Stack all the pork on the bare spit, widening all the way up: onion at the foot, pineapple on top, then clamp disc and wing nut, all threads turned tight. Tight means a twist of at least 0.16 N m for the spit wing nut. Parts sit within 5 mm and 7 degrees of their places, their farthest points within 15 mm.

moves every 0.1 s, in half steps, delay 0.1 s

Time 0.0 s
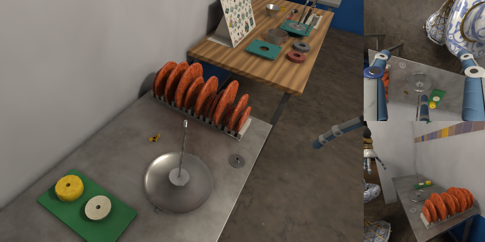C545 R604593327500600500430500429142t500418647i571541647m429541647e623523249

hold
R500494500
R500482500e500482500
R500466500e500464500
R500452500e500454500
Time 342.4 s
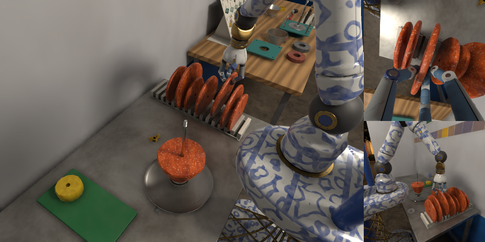C545 R559632445498600502427497568005t500483646i507503646m498505642e574513386

Rt500525486
Rt500523487m517485484
R495500503
R491502506t500523487
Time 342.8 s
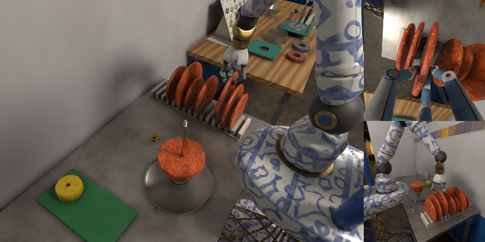C545 R560632444499600501427499568005t500484646i508504646m499506642e574513386

R486504509502500500500
R484508511504500503500
R482510511505500505500
R480512510505500505500
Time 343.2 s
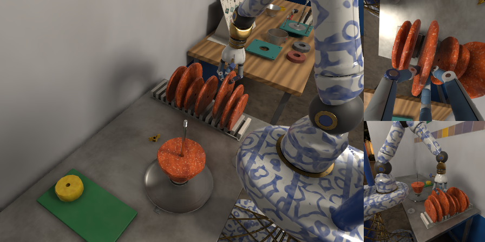C545 R557632446498600502427497568005t500484645i507504646m499506642e573514387

R482514509503500505500
R487514506503500505500
hold
Rt500520490m518483483
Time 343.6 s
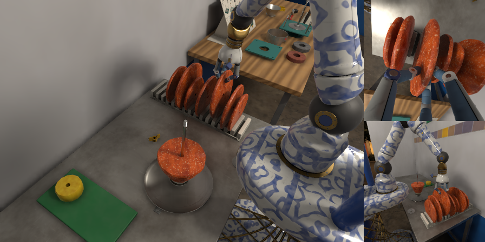C545 R554633448495600505427493568005t500486644i507505646m498508642e572514388

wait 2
R498506498
R498498498
R498486498m519483482
R498472500t500521489
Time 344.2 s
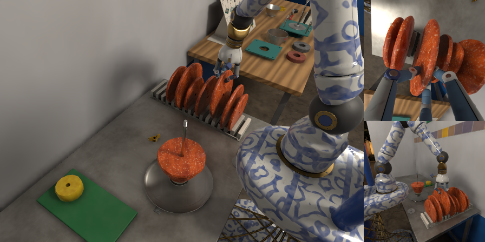C545 R554632448495600505427493568005t500485645i507505646m498508642e573514388

R500460500t500522488m518484483
R502456500
R502456500m517485484
R500460500
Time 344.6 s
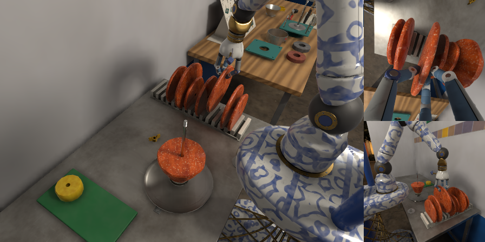C545 R554626448495600505427493568005t500484646i507504646m498506642e575512384

R500470500
R500480500
R500488500
hold
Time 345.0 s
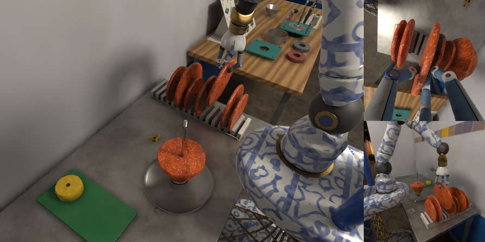C545 R554620448495600505427493568005t500484646i507504646m498506642e577510382

hold
hold
hold
hold
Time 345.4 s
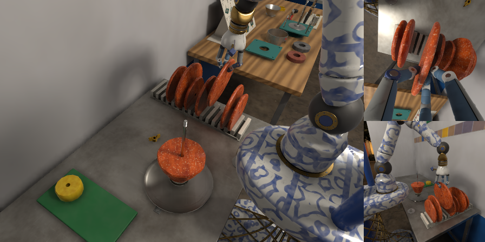C545 R554619448495600505427493568005t500484646i507504646m498506642e577510382

hold
R500500500
hold
hold
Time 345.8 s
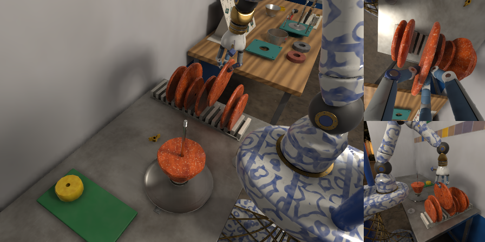C545 R554620448495600505427493568005t500484646i507504646m498506642e577510382

hold
R510500492
R517508487500502500500
R519520487
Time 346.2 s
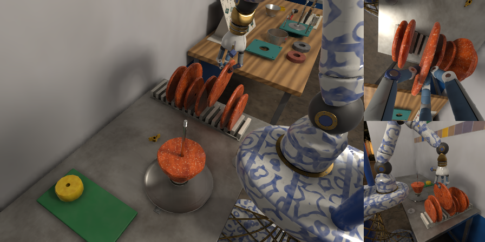C545 R555620447495600505427493568005t500484646i507504646m498506642e577510381

R512534492500502500500
R505538497e480510517
R498536500
R496528501
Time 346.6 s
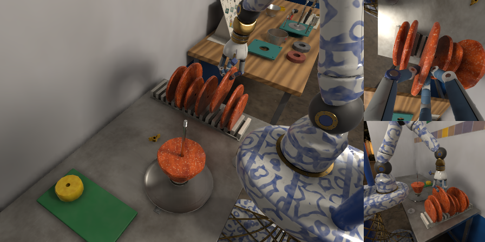C545 R557627446495600505428493569005t500484646i507504646m498506642e576511383

R498520502
R502512500
R500506500
R500502500
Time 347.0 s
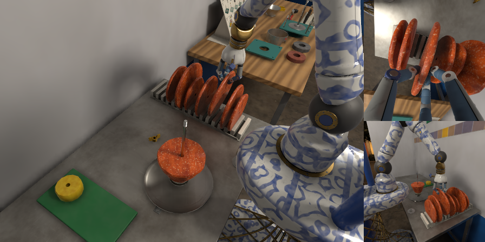C545 R557632446495600505428493569004t500484646i507504646m498506642e573513386

hold
hold
R503502496498500498500
R507502495495500495500
R512502492493500493500
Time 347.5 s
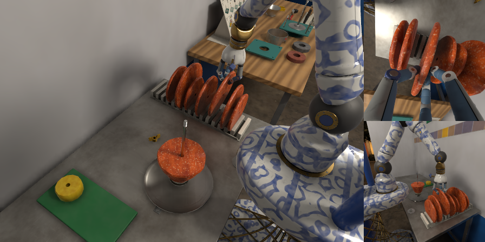C545 R557632446496600504428494569004t500484646i507504646m498506642e573513386

R514500493492500490500
R512500492493500493500
R507498495
Rt500524486
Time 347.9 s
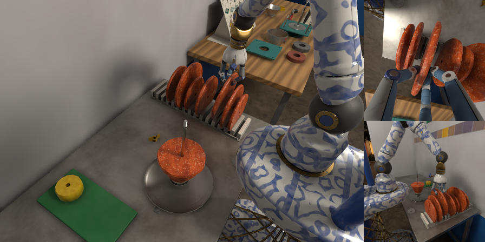C545 R559632444501600499428501569005t500484646i507504646m498506642e572514387

R500498500
R493502503
R489504506
R486506509502500502500
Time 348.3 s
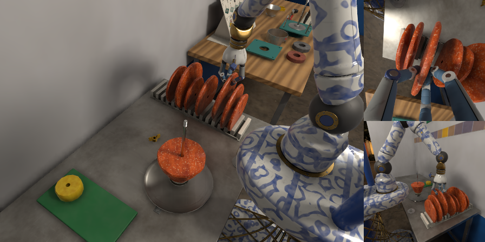C545 R559632444501600499428501569004t500484646i507504646m498506642e571514387

R484508511505500505500
R482510511507500507500t500523487
R480512508507500507500
R484514507505500505500
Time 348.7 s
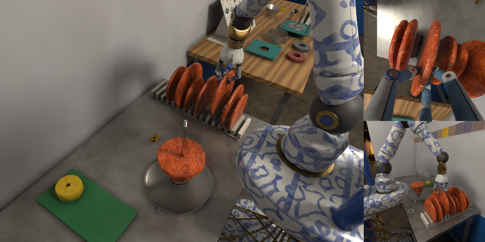C545 R556633447497600502428496569004t500485645i507505646m498507642e571514388

R489514506505500505500
hold
Rt500521489
R498512500t500520489
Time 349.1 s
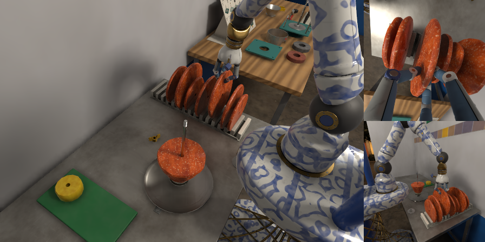C545 R554633448495600505428493569005t500486644i507506646m498508642e571514388

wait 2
R498508498m518482483
R498500498
R498488500
R500472500
R500458500
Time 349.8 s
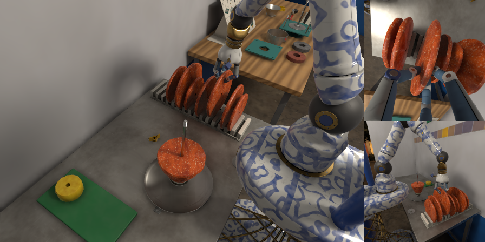C545 R553632448495600505428493569005t500485645i507505646m498507642e572514388

R500454500m517484484
R500458500t500523487
R500462500
R500470500
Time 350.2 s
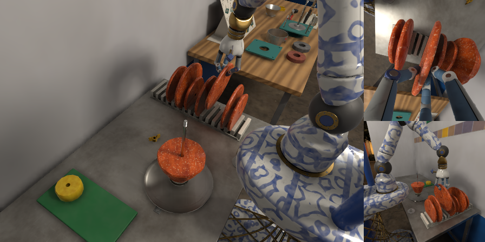C545 R553623448495600505428493569005t500484646i507505646m498507642e574511383

R500478500
hold
hold
hold
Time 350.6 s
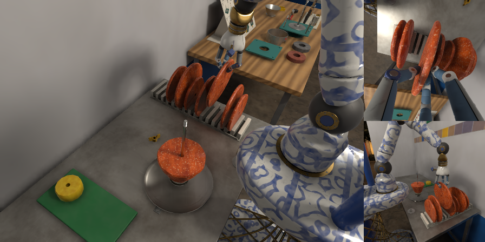C545 R553620448495600505428493569005t500484646i507505646m498507642e576510382

hold
hold
R514500493
R525504487
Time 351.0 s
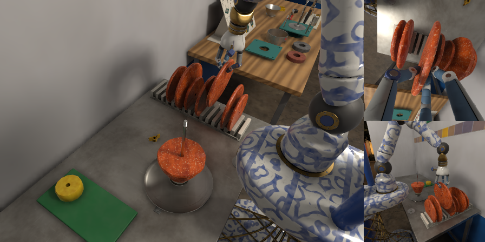C545 R554620448495600505428493569005t500484646i507505646m498507642e576510382

R527516485
R521532488
R509540496
R500538500
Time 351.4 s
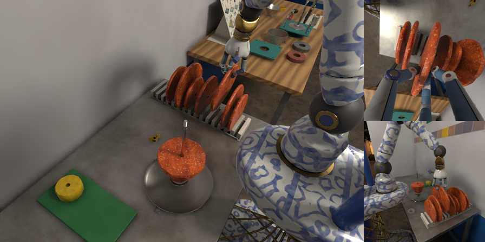C545 R558625445495600505428493569005t500484646i507505646m498507642e577510382

R496530501
R498524502
R500514500500502500500
R500508500
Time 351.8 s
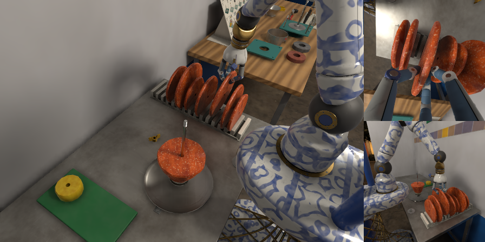C545 R558632446495600505428493569005t500484646i507505646m498507642e574512386

R500502500500500500500
hold
hold
R503500496498500498500
R507500495495500495500
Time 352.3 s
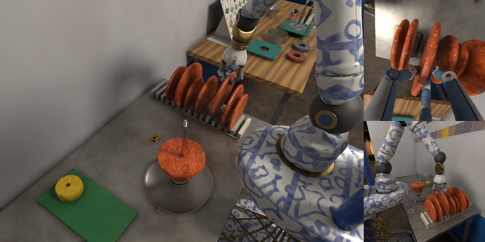C545 R558632446495600505428493570005t500484646i507505646m498506642e574513387

R511500494493500493500
R514498493492500490500
R514498491
R509496494497500495500
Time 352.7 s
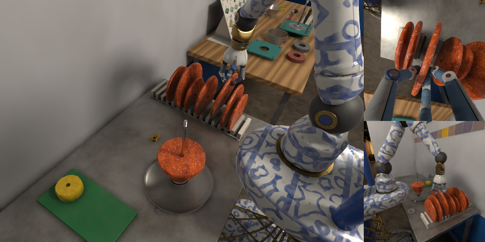C545 R560633444500600501428499570005t500484646i507505646m498506642e573513387

R505496497
R500498500
R493502503
R491502506
